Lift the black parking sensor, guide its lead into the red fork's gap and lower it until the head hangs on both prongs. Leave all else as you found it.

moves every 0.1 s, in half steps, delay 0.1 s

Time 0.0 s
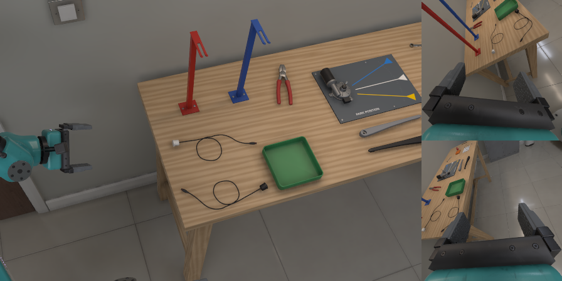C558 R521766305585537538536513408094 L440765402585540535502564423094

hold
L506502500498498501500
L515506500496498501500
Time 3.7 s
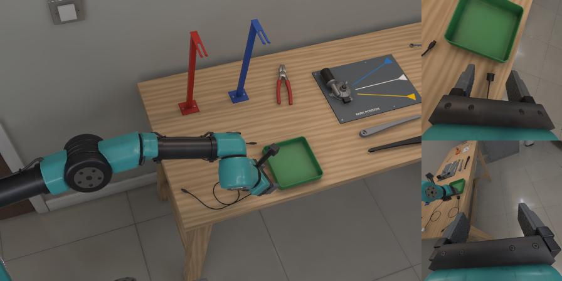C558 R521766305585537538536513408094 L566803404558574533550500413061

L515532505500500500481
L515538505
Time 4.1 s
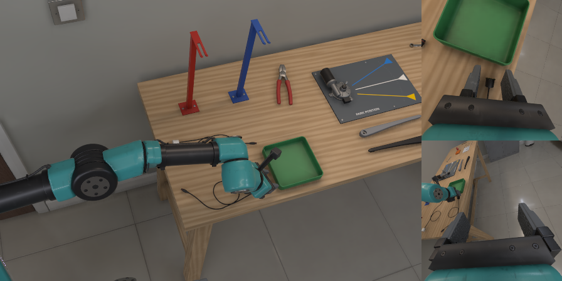C558 R521766305585537538536513408094 L569810405558574533550500413034

L507516502500500500500
hold
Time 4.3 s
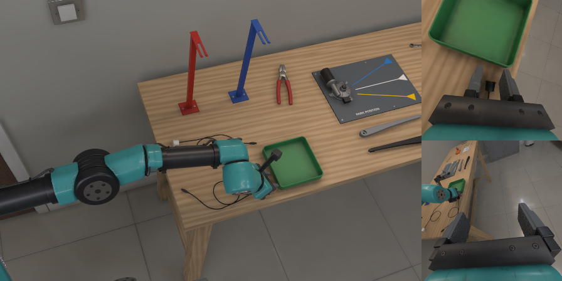C558 R521766305585537538536513408094 L570812405558574534550500413035

hold
L500500500500500500466
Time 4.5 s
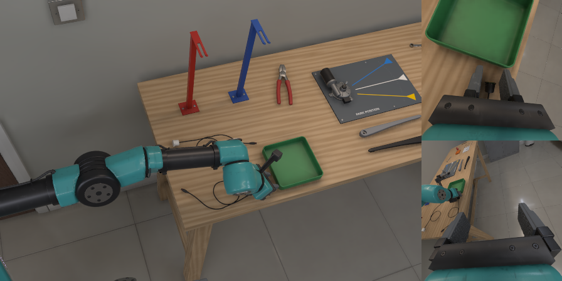C558 R521766305585537538536513408094 L570812405558574533550500413035

hold
hold
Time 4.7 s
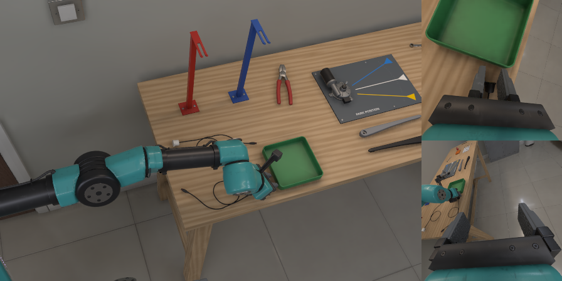C558 R521766305585537538536513408094 L570813405558574533550500413021

hold
hold
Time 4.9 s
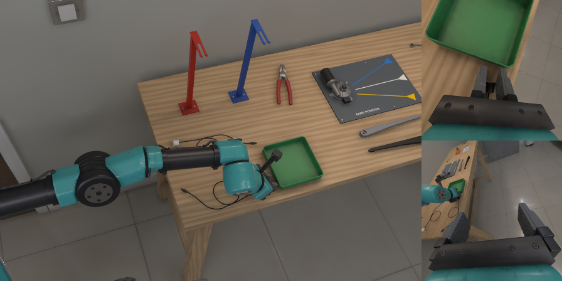C558 R521766305585537538536513408094 L570813405558574533550500413021

hold
L496490501
L492478501500502500500
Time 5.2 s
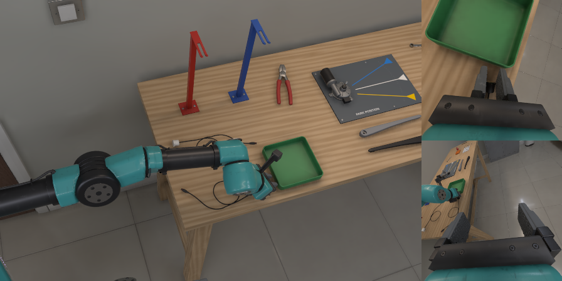C558 R521766305585537538536513408094 L569812405558574534550500413021

L486458503501508497500
L480440504500514494500
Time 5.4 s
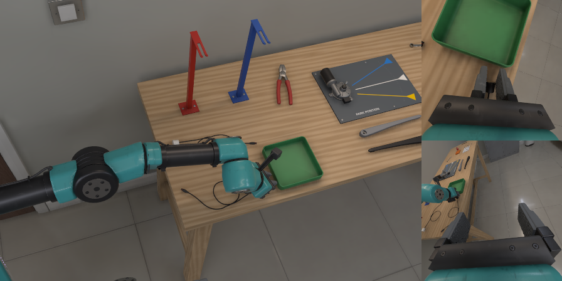C558 R521766305585537538536513408094 L568808405559574532548500412021

L472418507499518487500
L470410505500518483500
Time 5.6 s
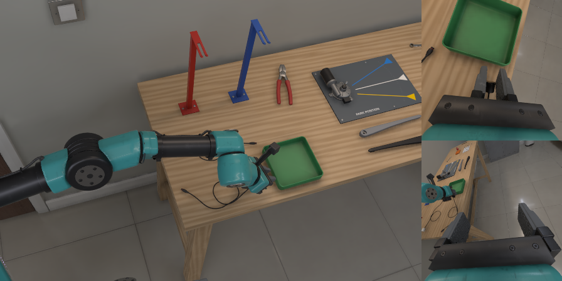C558 R521766305585537538536513408094 L565799406565571528542498409021

L469404508502516478500
L469404508503516475500
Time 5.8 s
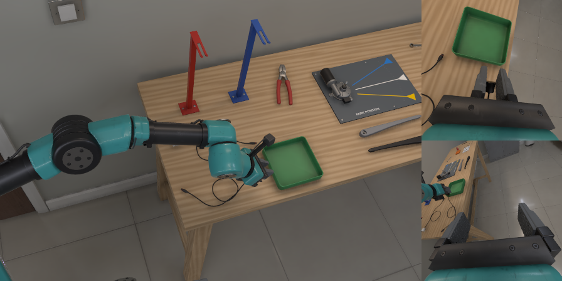C558 R521766305585537538536513408094 L562789406572565525536496407021

L467402509502514473500
L467400509503514471500
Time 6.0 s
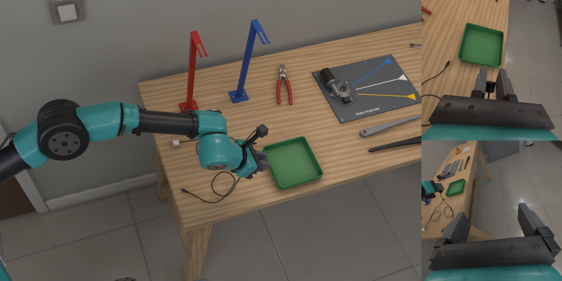C558 R521766305585537538536513408094 L558778407580557521530494405021

L469402508505512470500
L470402510505510470500
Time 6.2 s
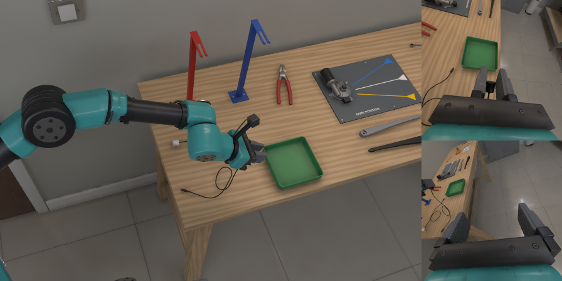C558 R521766305585537538536513408094 L554767408586547519525493403021

L472414507506506472500
L475428508505504474500
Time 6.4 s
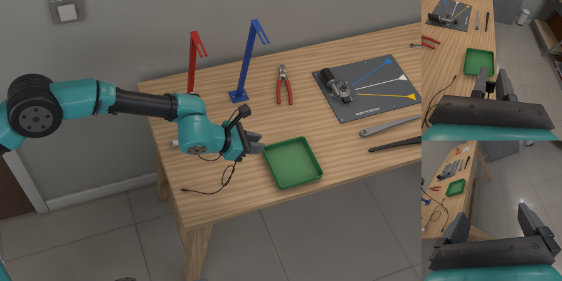C558 R521766305585537538536513408094 L551757409591537517521492403021

L477434502506506476500
L474424506506506472500
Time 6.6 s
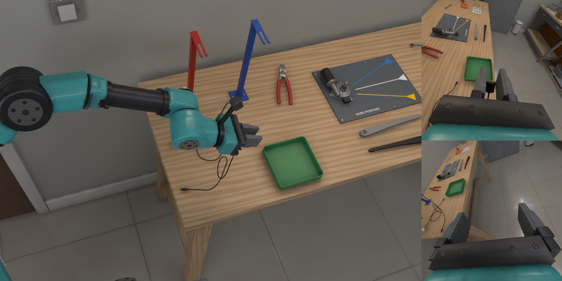C558 R521766305585537538536513408094 L548750409595528516519493402021

L469410508506504467500
L463408515508502465500
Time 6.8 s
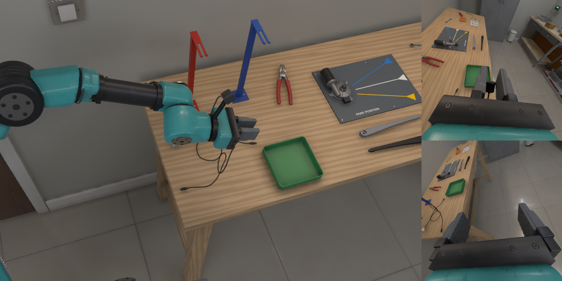C558 R521766305585537538536513408094 L545740410598516515516493402021

L461414515509500464500
L460428524509498464500
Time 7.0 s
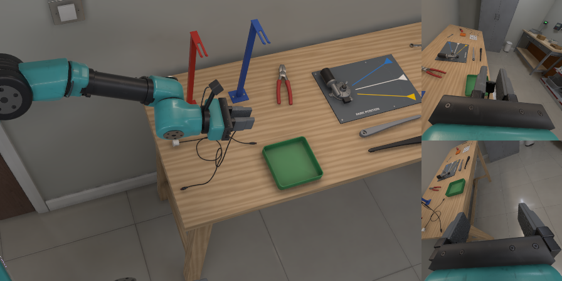C558 R521766305585537538536513408094 L541731412599502515515495401021

L459438531510496466500
L457452538509496468500
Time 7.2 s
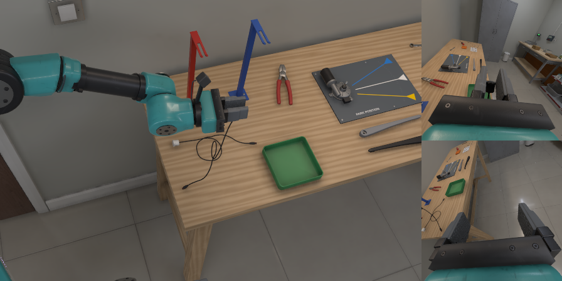C558 R521766305585537538536513408094 L536724415598489516516496401021

L455464544509494468500
L450478554507492469500
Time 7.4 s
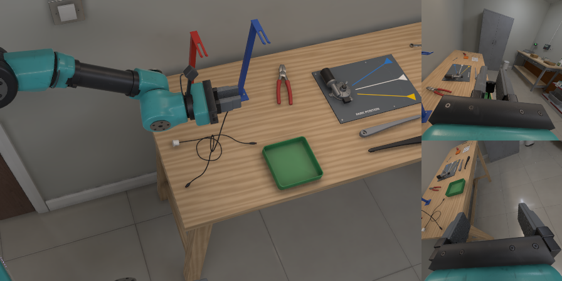C558 R521766305585537538536513408094 L531720419596477518518498402021

L450490558508490471500
L450498563508488471500
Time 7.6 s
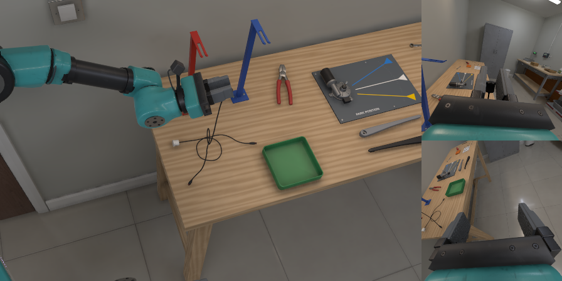C558 R521766305585537538536513408094 L525718426592466520521498402021

L453504560509486473500
L460504550509488473500
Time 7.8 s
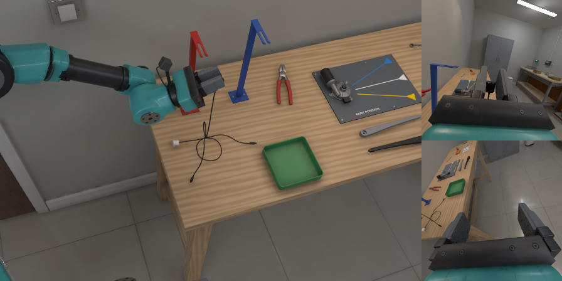C558 R521766305585537538536513408094 L520718432587456523526499403021

L465504542509488473500
L475502529509490479500
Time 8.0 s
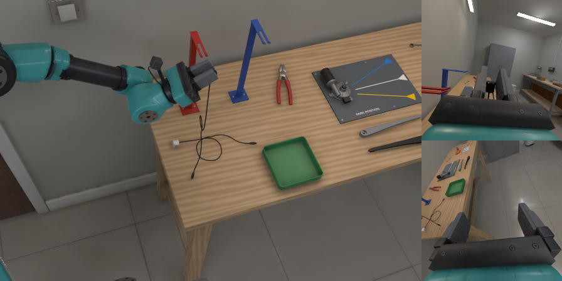C558 R521766305585537538536513408094 L516719437581447525530500405021

L487500516506494487500
L495500509502498493500
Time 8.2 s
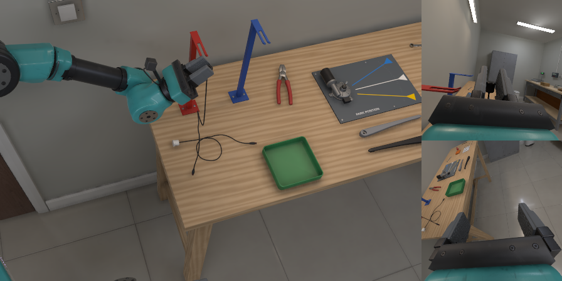C558 R521766305585537538536513408094 L514719439577442526532500405021

hold
hold
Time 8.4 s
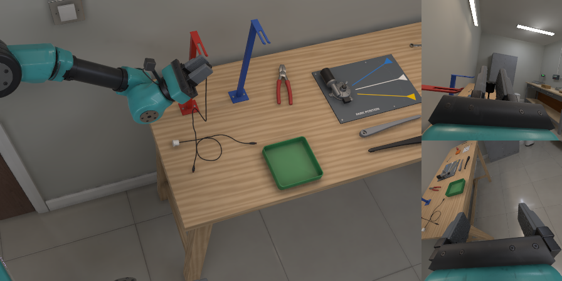C558 R521766305585537538536513408094 L514719439577441526532500405021

hold
hold
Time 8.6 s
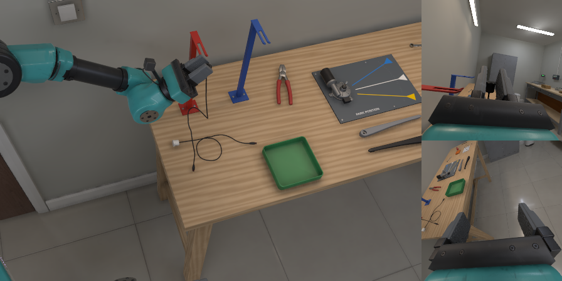C558 R521766305585537538536513408094 L514719439577441526532500405021

hold
hold
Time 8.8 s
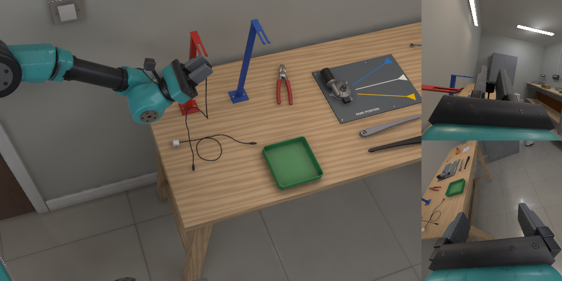C558 R521766305585537538536513408094 L514719439577441526532500405021

hold
hold
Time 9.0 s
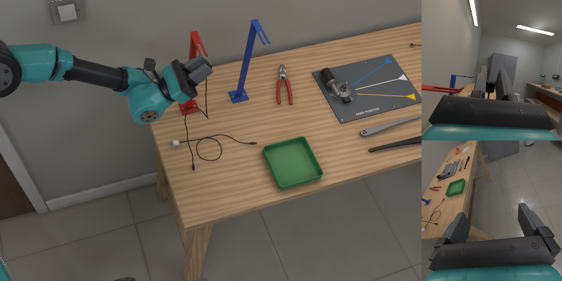C558 R521766305585537538536513408094 L514719439577441526532500405021

hold
hold
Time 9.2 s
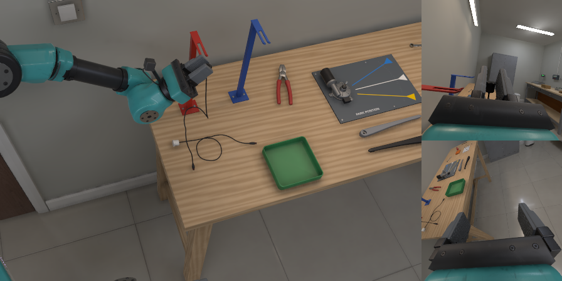C558 R521766305585537538536513408094 L514719439577441526532500405021

hold
hold
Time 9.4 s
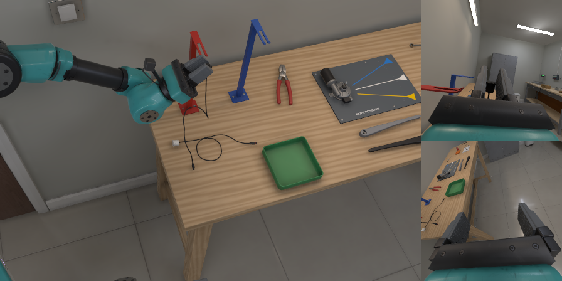C558 R521766305585537538536513408094 L514719439577441526532500405021

hold
hold
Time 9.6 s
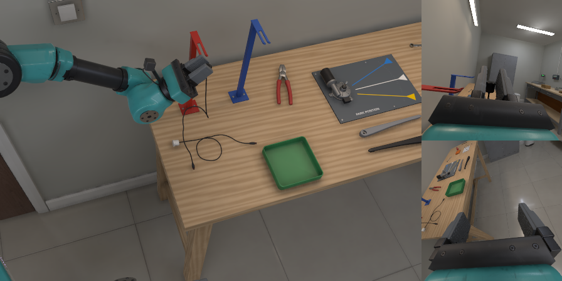C558 R521766305585537538536513408094 L514719439577441526532500405021

hold
hold
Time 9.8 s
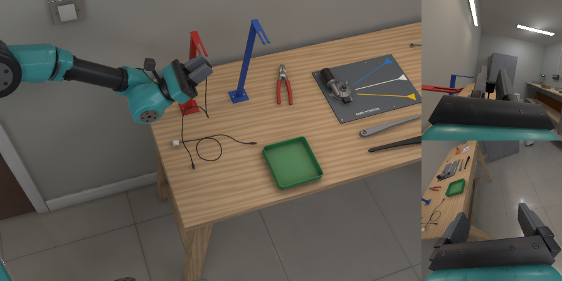C558 R521766305585537538536513408094 L514719439577442526532500405021

hold
hold
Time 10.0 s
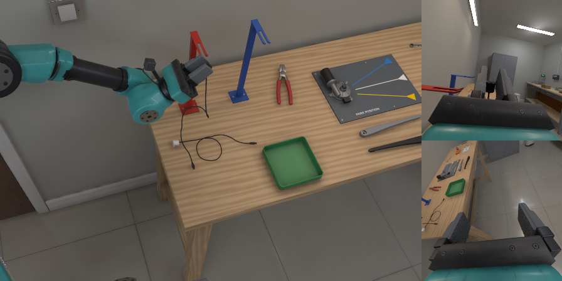C558 R521766305585537538536513408094 L514719439577442526532500405021

hold
hold
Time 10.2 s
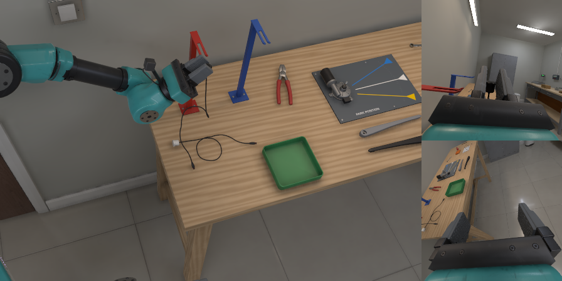C558 R521766305585537538536513408094 L514719439577442526532500405021

hold
hold
